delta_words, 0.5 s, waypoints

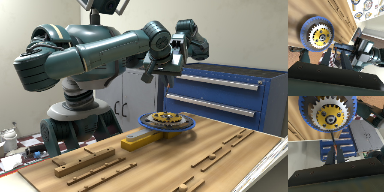R 87 142 788, 27 71 65, -93 0 38, 7. L 103 104 827, -26 70 -66, -26 -71 -66, 30. Base. Camera 321, 1 23 97, 100 -4 0

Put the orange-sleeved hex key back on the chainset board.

R left 70 down 25 near 49 tipnear 19 ccw 31 tipright 19 close 7 L right 68 up 17 away 78 tipaway 19 ccw 18 tipleft 7 B500500500
